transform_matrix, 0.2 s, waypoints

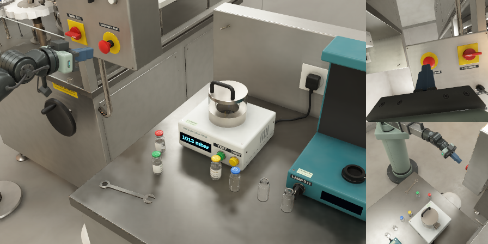R 720 627 216, 68 68 -26, -71 71 0, 0. Camera 840 -425 727, 10 80 -60, 99 -16 -4
matrix: -0.185 -0.708 0.682 0.720 -0.185 0.706 0.683 0.627 -0.965 0.000 -0.262 0.216; gripper: 0.000

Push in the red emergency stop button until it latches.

matrix: -0.185 -0.708 0.681 0.732 -0.185 0.706 0.683 0.646 -0.965 0.000 -0.262 0.211
